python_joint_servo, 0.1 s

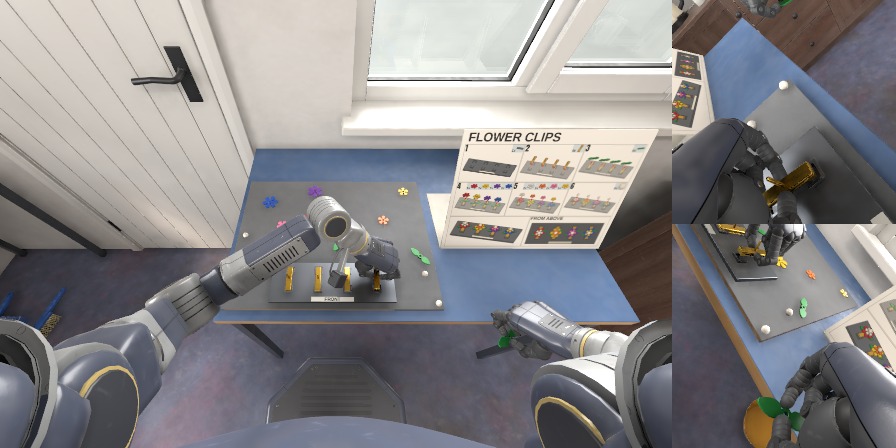R joints -9 -27 71 124 65 -102 -68, 211 -342 58, 0 0 -100, 86 51 0, 1, tips 18 34 106, 18 56 108, 7 44 67, -10 42 60, -21 40 54. L joints 14 36 -70 90 57 -72 -39, 354 -99 23, 0 -1 -100, 12 99 -1, 3, tips 18 -34 106, 19 -58 108, 7 -45 63, -10 -42 56, -22 -42 51. Torso joints 539. Base. Head 0 56. Camera 103 -1 628, 56 0 -83, 0 -100 0
right.servo_j([-0.150, -0.475, 1.245, 2.171, 1.135, -1.773, -1.192])
right.gripper.move(0.001)
right.move_thumb(0.018, 0.034, 0.106)
right.move_index(0.018, 0.056, 0.108)
right.move_middle(0.007, 0.044, 0.067)
right.move_ring(-0.010, 0.042, 0.060)
right.move_little(-0.021, 0.040, 0.054)
left.servo_j([0.244, 0.636, -1.219, 1.565, 1.002, -1.251, -0.676])
left.gripper.move(0.003)
left.move_thumb(0.018, -0.034, 0.106)
left.move_index(0.019, -0.058, 0.108)
left.move_middle(0.007, -0.045, 0.063)
left.move_ring(-0.010, -0.042, 0.056)
left.move_little(-0.022, -0.042, 0.051)
torso.move(0.539)
base.move(0.000, 0.000, 0.000)
head.move(0.001, 0.979)

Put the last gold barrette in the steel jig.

right.gripper.move(0.000)
right.move_thumb(0.018, 0.036, 0.105)
right.move_index(0.018, 0.053, 0.106)
right.move_middle(0.007, 0.044, 0.066)
right.move_little(-0.021, 0.041, 0.053)
left.servo_j([0.298, 0.586, -1.233, 1.572, 0.998, -1.201, -0.692])
left.gripper.move(0.000)
left.move_thumb(0.018, -0.036, 0.105)
left.move_index(0.020, -0.053, 0.105)
left.move_ring(-0.010, -0.042, 0.057)
left.move_little(-0.021, -0.041, 0.051)
head.move(0.002, 0.978)
